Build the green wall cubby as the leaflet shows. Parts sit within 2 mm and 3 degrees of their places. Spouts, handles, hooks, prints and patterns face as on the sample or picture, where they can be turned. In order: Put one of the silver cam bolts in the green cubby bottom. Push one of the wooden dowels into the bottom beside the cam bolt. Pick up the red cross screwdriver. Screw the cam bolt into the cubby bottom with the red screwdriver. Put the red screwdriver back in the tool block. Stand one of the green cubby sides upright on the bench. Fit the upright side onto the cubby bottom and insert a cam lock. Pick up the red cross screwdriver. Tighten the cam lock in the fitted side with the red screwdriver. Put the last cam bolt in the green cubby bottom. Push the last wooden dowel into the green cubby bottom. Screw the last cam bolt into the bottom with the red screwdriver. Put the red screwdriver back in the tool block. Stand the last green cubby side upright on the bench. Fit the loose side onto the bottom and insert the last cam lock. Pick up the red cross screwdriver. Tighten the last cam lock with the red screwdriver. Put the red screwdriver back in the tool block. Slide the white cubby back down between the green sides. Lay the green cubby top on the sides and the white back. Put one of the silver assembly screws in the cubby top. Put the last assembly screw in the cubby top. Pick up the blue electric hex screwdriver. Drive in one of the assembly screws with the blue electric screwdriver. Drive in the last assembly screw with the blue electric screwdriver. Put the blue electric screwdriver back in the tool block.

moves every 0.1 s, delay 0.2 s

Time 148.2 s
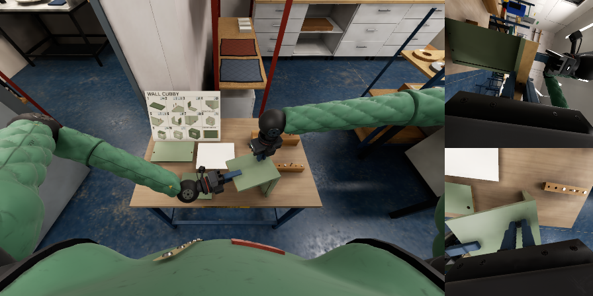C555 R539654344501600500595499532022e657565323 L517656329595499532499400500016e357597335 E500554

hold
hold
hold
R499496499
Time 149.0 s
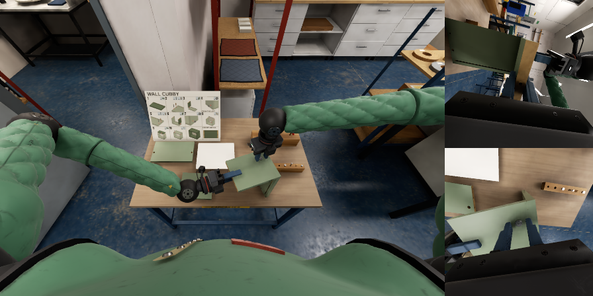C555 R539652344502600500595498532030e657564323 L517656329595499532499400500016e357597335 E500554

R507486525500487500508
R512497543499478500500
R514507555499471500505e496494506
R516512562500467501500e492494509
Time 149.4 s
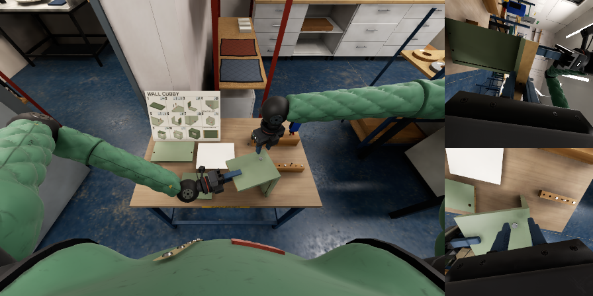C555 R542646355501600500587499549038e658559323 L517656330595499532499400500016e357597335 E500554

R516512561500468500505e489497512
R516512561501468500500e485499515
R515512562501467500505e483501517
R515511559501468500500e481503518
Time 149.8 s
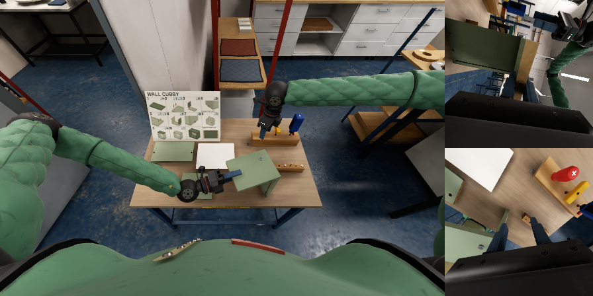C555 R548651379501600499559500581048e656558325 L517656329595499532499400500016e357597335 E500554

R514510554500470500503e480506518
R512508546501475500500e482505516
R508506534501482500500
R505503519501489500500
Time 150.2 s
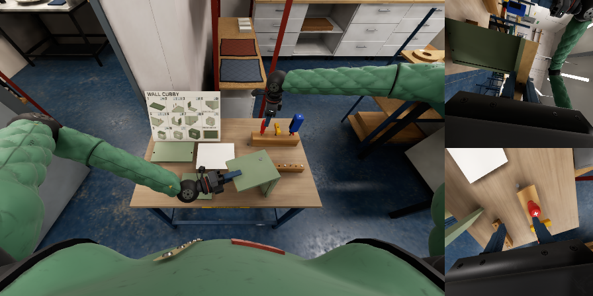C555 R556657406500600499513501599056e649558332 L517656329595499532499400500016e357597334 E500554

R502501509501494500500
hold
R499498500
hold
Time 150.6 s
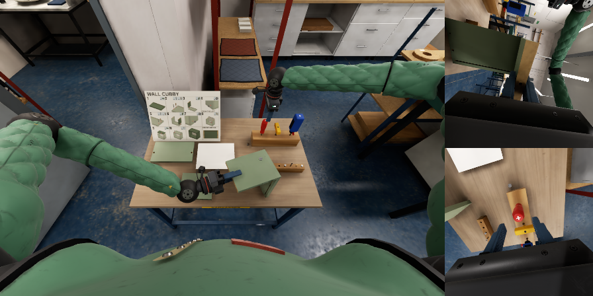C555 R558659412500600500502500600056e647559333 L517656329595499532499400500016e357597334 E500554

hold
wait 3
R500503499
R500508498
R499516498
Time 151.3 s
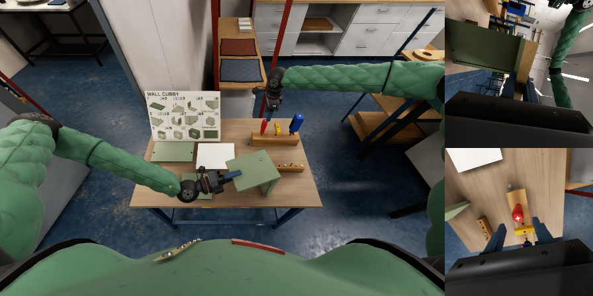C555 R558658412500600500502500600056e647559333 L517656329595499532499400500016e357597334 E500554

R499522498
R499527498e488515508
R500528498
R500523498
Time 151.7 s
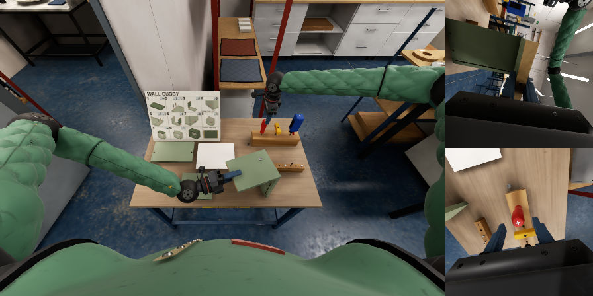C555 R558667411500600500502500600056e645564334 L517656329595499532499400500016e357597334 E500554

R499517498
R499508499501500500500
R500503498
R500500498
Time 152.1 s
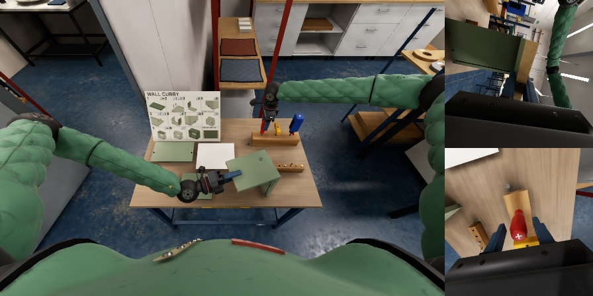C555 R557677411500600500502500600056e644568335 L517656329595499532499400500016e357597334 E500554

hold
R499498499500500499460
R499498499500500499460
R500499499500500500460
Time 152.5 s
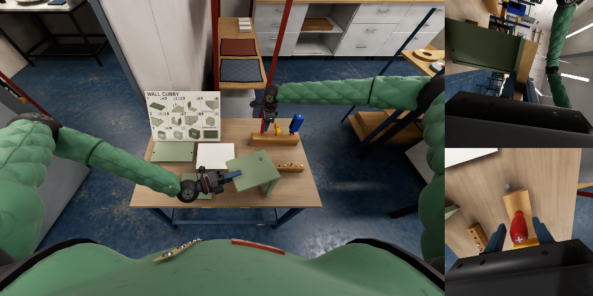C555 R558677411501600501502499600056e644568335 L517656329595499532499400500016e357597334 E500554

R500499499500500500460
R500498499500500500472
hold
hold
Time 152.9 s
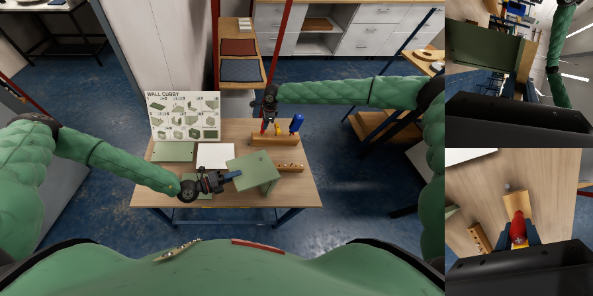C555 R557677411501600500502500600027e644568335 L517656329595499532499400500016e357597334 E500554

hold
R499493499
R499485499
R499473499e500488502
R499462498e501482502
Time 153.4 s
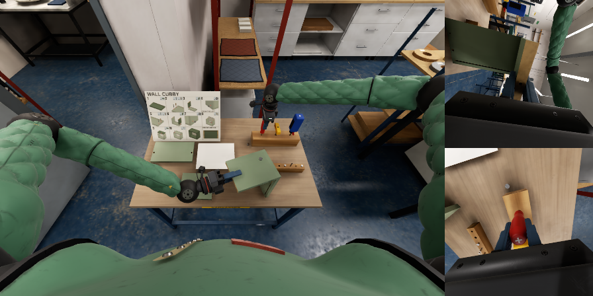C555 R557676411501600500502500600027e644567335 L517656329595499532499400500016e357597334 E500554

R499453498500499500500
R498449497500497500500
R498444494500490500500
R497440490499483500500e505475497
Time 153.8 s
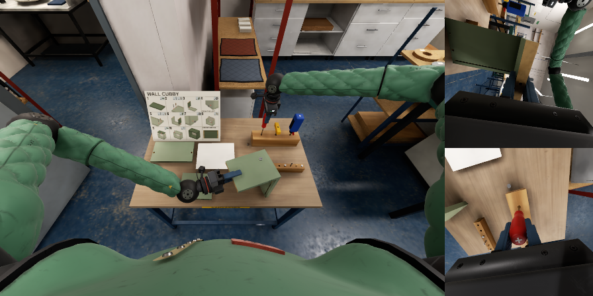C555 R557662411501600501502499600027e647560333 L517656329595499532499400500016e357597334 E500554

R496438488499479500500e504473498
R495439486500477500500e504474496
R494447480500475500500e503478496
R493455473499472499500
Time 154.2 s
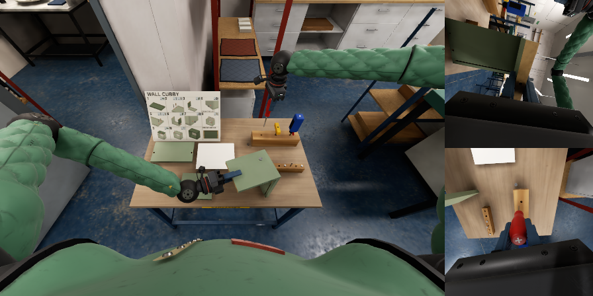C555 R556634407501600501476500597027e652546329 L517656329595499532499400500016e357597334 E500554

R490466463499469499500 L500499499
R487478454499465500500
R486490447499463500500e507497493
R484496440499460500500e506499494
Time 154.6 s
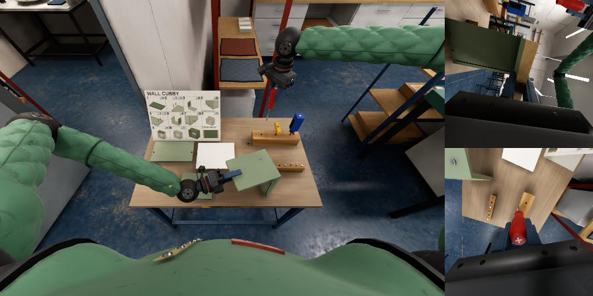C555 R552616394501600501437500577027e656539324 L517655329595499532499400500016e357597334 E500554

R483498438499458500500e504501496
R483499438499458500500e502502498
R483499441499460500500e500502500
R484500445499463500500e499502502
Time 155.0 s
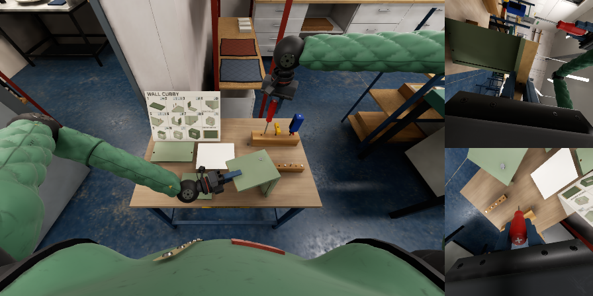C555 R545616370501600501404501527027e659539321 L517656329595499532499400500016e357597334 E500554

R487500455499471500500e496502504
R490499467499478500500e496500505
R494500479499486500500
R497498489500493500500
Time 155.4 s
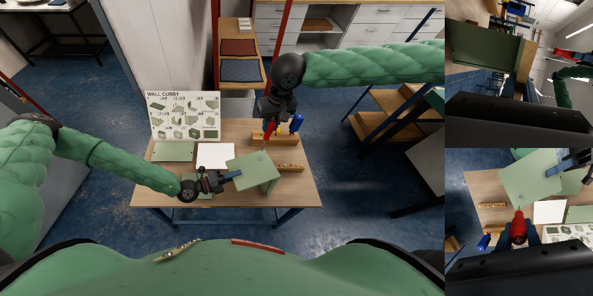C555 R540615350501600501402501482027e660538321 L517656329595499532499400500016e357597335 E500554

hold
hold
R499499499
hold
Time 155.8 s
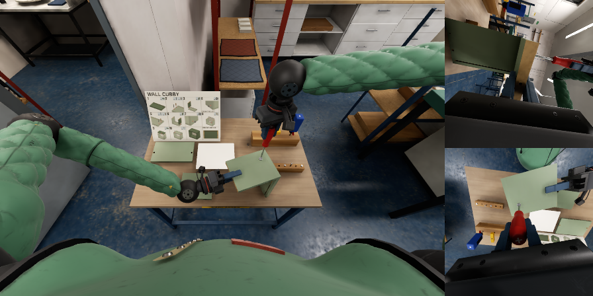C555 R538616345501600500405501468027e659538321 L517656329595499532499400500016e357597335 E500554

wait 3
R501502499500500501500
R502505499
R501506499
R500504499
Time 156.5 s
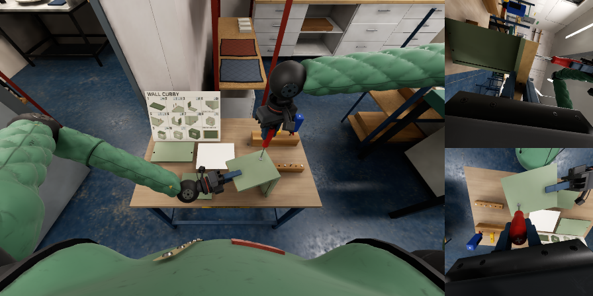C555 R539617345500600500405500469027e660539321 L517656329595499532499400500016e357597335 E500554

R499503499
R499503499
R499504499
R500505499
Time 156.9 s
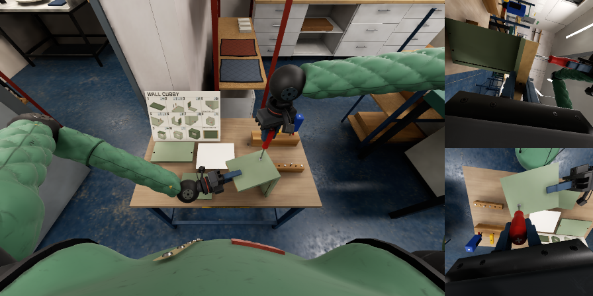C555 R539619345500600500405500469027e660541321 L517656329595499532499400500016e357597335 E500554

R500507499
R500509499500502500500
R500509499500512500500
R501509499500523500500
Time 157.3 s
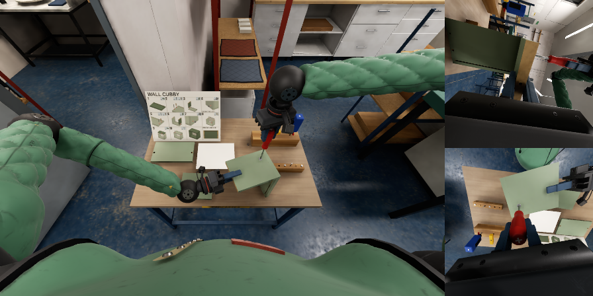C555 R539620345500600500405500469027e660541321 L517657330595499532499400500016e357598335 E500554

R501509499500532500500e498507502
R501509499500539500500e498506502
R500509499501542499500e499508503
R501509499501544499500e500509502
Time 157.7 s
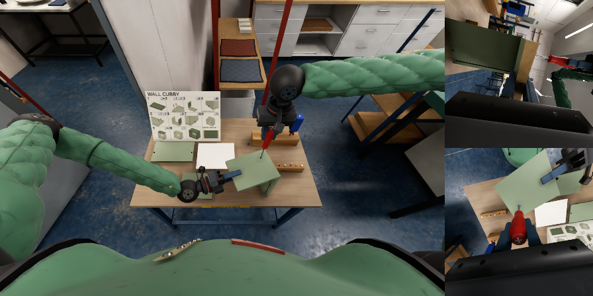C555 R539619346500600499400500505027e660542321 L517656330595499532499400500016e357597335 E500554

R501509499501543500500e499510501
R501509499501543500500e499510501
R501509498501542500500e499509501
R501509498501543499500e499509502
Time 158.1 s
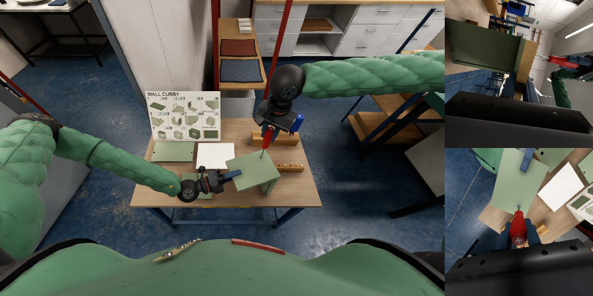C555 R539619346500600499424500564027e660543321 L517656330595499532499400500016e357597335 E500554

R501509499500544499500e500508502
R501509499500544500500e499508501
R501509498500543499500
R500509498501542499500
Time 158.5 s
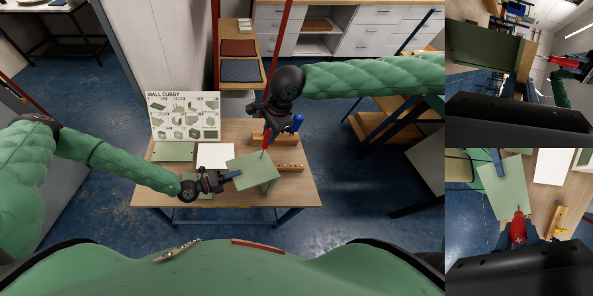C555 R539620346499600499485501599027e661545321 L517657330595499532499400500016e357598335 E500554

R501509498501543499500
R501509498500542500500e498508501
R501509498500537500500 L500499499500500502500
R500509498500529499500
